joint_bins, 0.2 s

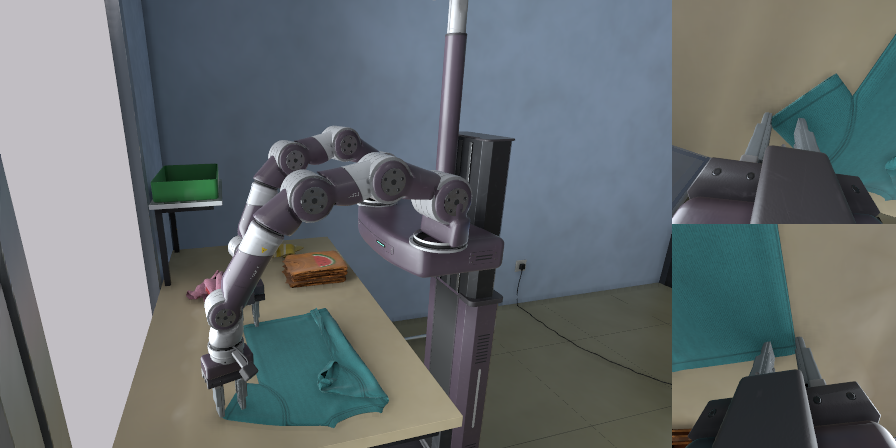R joints -14 58 30 67 -1 25 -80, 486 -82 23, -1 -1 -100, 100 8 -1, 32. L joints 6 70 16 62 0 32 -81, 547 237 22, 1 0 -100, -97 -26 -1, 34. Torso joints 803. Base. Camera 531 972 639, -26 -92 -30, -96 28 0

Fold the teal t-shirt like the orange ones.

128 132 128 126 128 126 128 87 128 132 128 125 128 127 128 93 128 128 128 128
